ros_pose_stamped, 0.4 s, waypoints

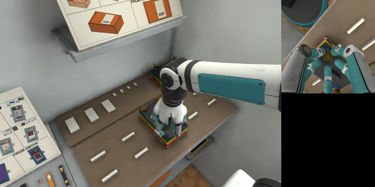R 407 26 124, 0 0 -100, 99 -16 0, 33, tips 0 -24 147, 23 -8 147, 14 20 147, -15 20 147, -23 -7 146. Base. Camera 186 309 648, 57 -42 -70, -60 -80 -1
pose: {position: {x: 0.4074, y: 0.0261, z: 0.1236}, orientation: {x: 0.763, y: 0.647, z: 0.000, w: 0.001}}
gripper: {position: 0.0327}
thumb: {thumb_x: 0.0000, thumb_y: -0.0242, thumb_z: 0.1468}
index: {index_x: 0.0231, index_y: -0.0080, index_z: 0.1470}
middle: {middle_x: 0.0142, middle_y: 0.0199, middle_z: 0.1466}
ring: {ring_x: -0.0145, ring_y: 0.0196, ring_z: 0.1466}
little: {little_x: -0.0232, little_y: -0.0073, little_z: 0.1463}
base: {forward: 0.0000, left: 0.0000, turn_left: 0.000}

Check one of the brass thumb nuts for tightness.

pose: {position: {x: 0.4078, y: 0.0260, z: 0.1090}, orientation: {x: 0.763, y: 0.647, z: -0.001, w: 0.001}}
gripper: {position: 0.0326}
thumb: {thumb_x: 0.0000, thumb_y: -0.0243, thumb_z: 0.1461}
index: {index_x: 0.0236, index_y: -0.0086, index_z: 0.1472}
middle: {middle_x: 0.0149, middle_y: 0.0198, middle_z: 0.1467}
ring: {ring_x: -0.0144, ring_y: 0.0195, ring_z: 0.1466}
little: {little_x: -0.0240, little_y: -0.0071, little_z: 0.1467}
base: {forward: 0.0000, left: 0.0001, turn_left: 0.000}
